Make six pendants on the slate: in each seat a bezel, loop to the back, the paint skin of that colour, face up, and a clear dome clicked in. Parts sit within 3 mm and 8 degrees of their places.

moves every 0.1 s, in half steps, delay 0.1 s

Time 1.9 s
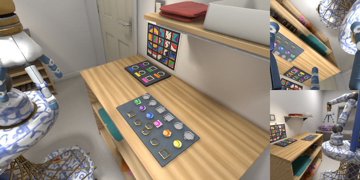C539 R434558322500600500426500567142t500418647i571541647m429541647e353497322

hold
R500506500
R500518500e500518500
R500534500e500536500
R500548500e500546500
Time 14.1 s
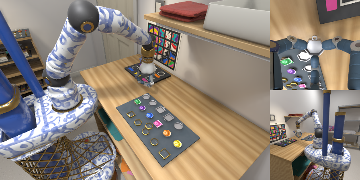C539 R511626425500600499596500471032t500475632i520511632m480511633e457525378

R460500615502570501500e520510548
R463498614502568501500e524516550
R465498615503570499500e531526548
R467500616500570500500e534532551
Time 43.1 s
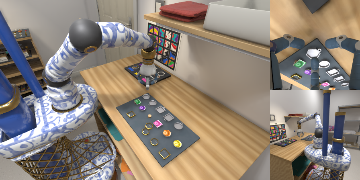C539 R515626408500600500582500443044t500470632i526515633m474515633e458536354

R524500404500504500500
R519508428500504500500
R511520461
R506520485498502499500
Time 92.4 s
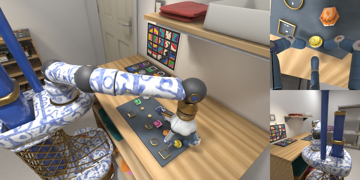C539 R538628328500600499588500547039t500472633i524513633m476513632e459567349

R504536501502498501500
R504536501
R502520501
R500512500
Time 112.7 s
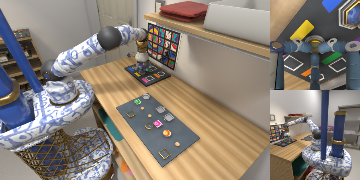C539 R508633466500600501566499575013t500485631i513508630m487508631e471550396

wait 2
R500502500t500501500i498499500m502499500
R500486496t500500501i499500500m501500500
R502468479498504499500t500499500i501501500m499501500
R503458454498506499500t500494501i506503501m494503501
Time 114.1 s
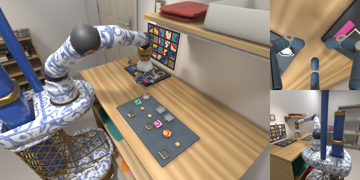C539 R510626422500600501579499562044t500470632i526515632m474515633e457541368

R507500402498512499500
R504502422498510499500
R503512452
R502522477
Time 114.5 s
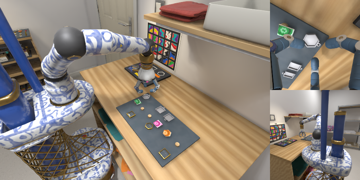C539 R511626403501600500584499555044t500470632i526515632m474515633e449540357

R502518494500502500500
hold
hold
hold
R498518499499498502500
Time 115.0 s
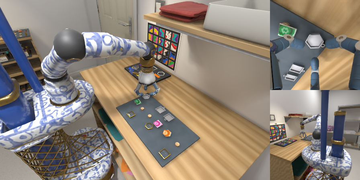C539 R511629402500600500584499554044t500470632i526515632m474515633e449541356

R498534499
R500530500
R500518500
R500512500498500499500
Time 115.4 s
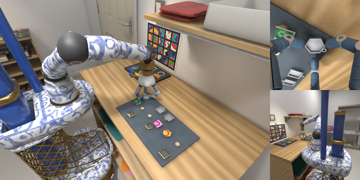C539 R511634401499600500584500555044t500470632i526515632m474515633e450543355

R500508500
hold
hold
Ri498499500m502499500
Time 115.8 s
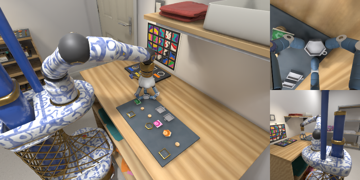C539 R511636401500600499584501555044t500470632i526515632m474515633e451544356

R500500500t500506500i493496500m507496500
Rt500510500i491495500m509495500
Rt500505500i496498500m504498500
Rt500503500i498499500m502499500
Rt500499499i497499498m503499498
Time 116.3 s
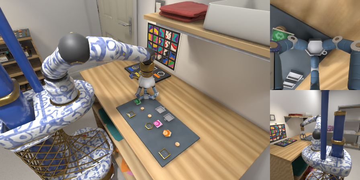C539 R511636401500600499584501555032t500476633i521512633m479512633e451544356

Rt500501498i495497497m506497497
hold
Rt500503498i494497497
Rm506497497
Rt500504498i493497496m507497496
Ri492496496m508496496
Rt500505498i491496496
R500498500t500506497i491495495m509495495
R500484500m510495495
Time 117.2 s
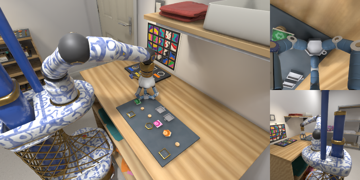C539 R511636401500600499584501555032t500475632i521511632m479511633e451544356

R502466505
R512456526
R523458552i490495495
R536472578
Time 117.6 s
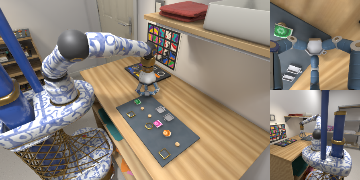C539 R512629405500600499584501555032t500475632i521511632m479511633e451542357

R546484597
R552494610
R553498612503500499500
R553500612
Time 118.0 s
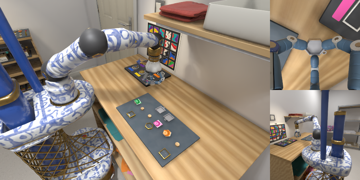C539 R524626428499600500584501555032t500475632i521511633m479511633e465547376

R554502611
R552500610
R550500605
R545500590
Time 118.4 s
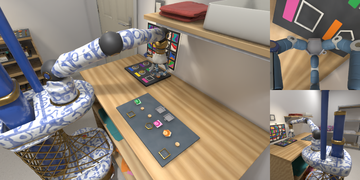C539 R535626451499600500584501555032t500475632i521511633m479511633e474557398

R536504574
R523510547
R513518522
R505514504
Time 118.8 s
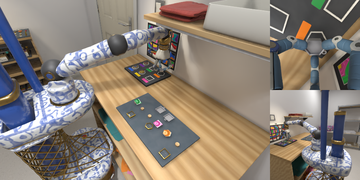C539 R540628462499600500583501555032t500475632i521511633m479511633e477564412

R502504501
hold
hold
R501512498
R502524501499502497500
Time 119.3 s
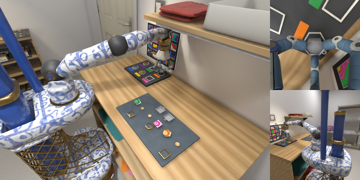C539 R541628462500600500583500555032t500475632i521511633m479511633e477564412

R502524501
R500516500
R501512498
R500508500
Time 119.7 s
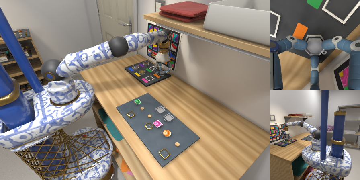C539 R541633462501600499584499554032t500475632i521511633m479511633e477565411

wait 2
R500500500
hold
Rt500504498i493496496m507496496
Rt500501500i497499499m503499499
Rt500499500i501500500m499500500
Rt500498500i501501500m499501500
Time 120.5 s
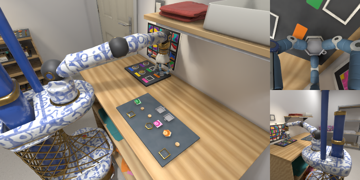C539 R541634462501600499584499554032t500475632i521511633m479511633e477566411

Rt500498500i502501500m498501500
Rt500495500i505503500m495503500
Ri506504500m495504500
Ri504503500
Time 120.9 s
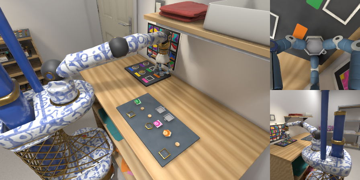C539 R541634462501600499584499554036t500473632i522512633m477512633e477566411

hold
hold
R498482499i497499500m502499500
R498466493t500499501i498499499m502499499
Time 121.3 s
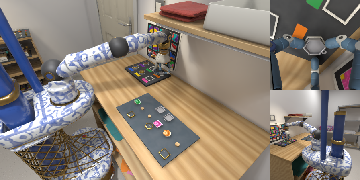C539 R541634462501600499584499554045t500469632i526515633m474515633e477566411

R498460467t500502500i495497498m505497498
R496466438t500503500i499499500m501499500
R495478406t500501499i497498499m503498499
R493490390t500502500i501501501m499500501
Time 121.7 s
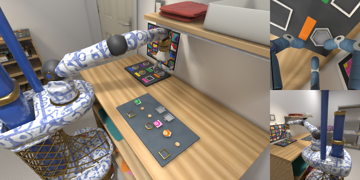C539 R540627455501600499584499554039t500471633i523513632m477513632e476561405

R491498379
R490498374
R490498374
R490500376
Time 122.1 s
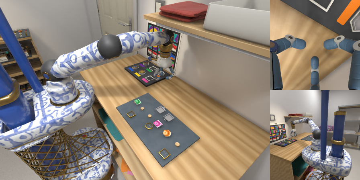C539 R538626428502600500584499554038t500472633i524514633m476513633e470553380

R490500374499500502500
R492500375
R492500375499500502500
R491498377
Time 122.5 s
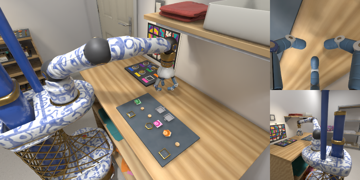C539 R536626405501600500584499554039t500473633i524514633m476513633e464552367

R490498374499500502500
R490500374
R490500374
R491500377
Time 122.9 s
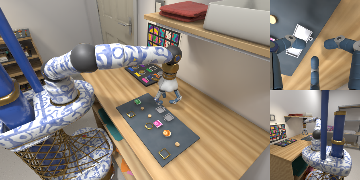C539 R533626375500600500584500555039t500473633i524514633m476513633e455553352

R491500379
R492500386
R493500401
R494502421
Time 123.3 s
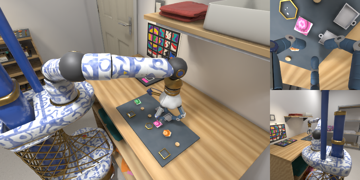C539 R531626353500600500584500555039t500473633i524514633m476513633e451555346

R496510449
R499520476
R498516493
hold
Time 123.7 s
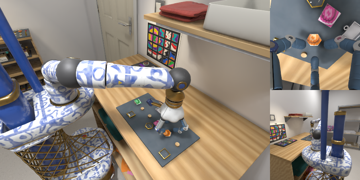C539 R530628341500600500584500555039t500473633i524514633m476513633e449558344

R500500500
hold
R500502500
R497518501
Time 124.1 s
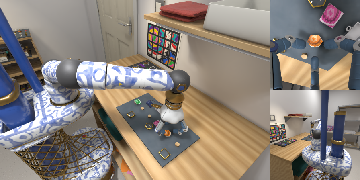C539 R530629341500600500584500555039t500473633i524514633m476513633e449559343

R497534501
R500532500
R500520500
R500510500
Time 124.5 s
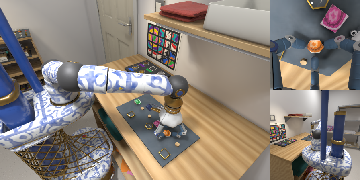C539 R530634341500600500584500555039t500473633i524514633m476513633e450560342

R500506500
R500504500
hold
hold
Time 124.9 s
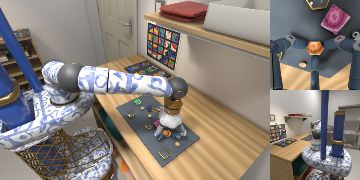C539 R530636341500600500584500555039t500473633i524514633m476513633e450561342

hold
Rt500506500i495497500m505497500
Rt500511500i491495500m509495500
Rt500502499i497498498m503499498
Rt500499500i499499500m501500500
Rt500499499i497498498m503499498
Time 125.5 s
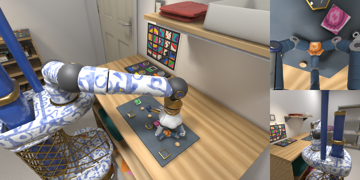C539 R530636341500600500584500554027t500479633i519511633m481511633e450561342

Rt500503499i495497498m506497498
Rt500502499m505497498
Rt500503498
Ri495497498m505497498
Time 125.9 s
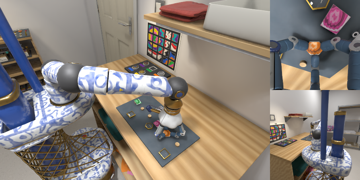C539 R530636341500600500584500554026t500478632i518510632m482510632e450561342

Rt500504498m505497497
Ri494496497m506496497
hold
Rt500506498i492496496m508495496
R499492502
R499474502
R500460517
R503456542
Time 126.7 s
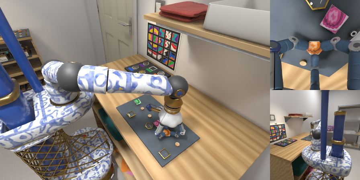C539 R530632341500600500584500554026t500478633i518510632m482510633e449559343

R507464576
R508478602
R508492619
R510498626
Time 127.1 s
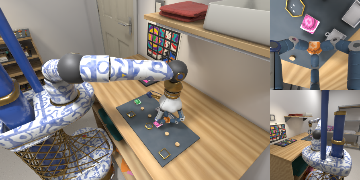C539 R531626358500600499584500554026t500478633i518510632m482510633e452554349

R510500626
R510500626
R509500628
R510500626
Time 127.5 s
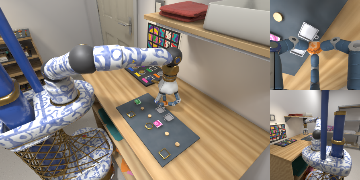C539 R534626385500600499584500554026t500478633i518510632m482510633e459552359

R509500623
R508500625502498501500
R510500626
R510500626t500506496i493495495m508496495
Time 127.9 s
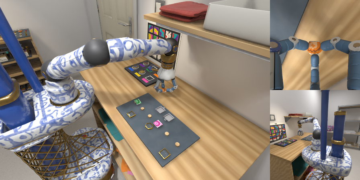C539 R536626411499600500584501555026t500478633i518510632m482510633e468554373

R510498624
R508500625
R509500623
R509500621
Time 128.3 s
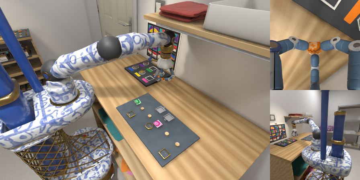C539 R538626434499600500584501555026t500478633i518510632m483510633e473556387

R508500608
R506500592
R504506568
R503518537
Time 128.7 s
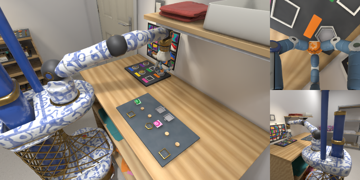C539 R540626457499600500583501555026t500478633i518510632m483510633e476562407

R503520514
hold
hold
hold
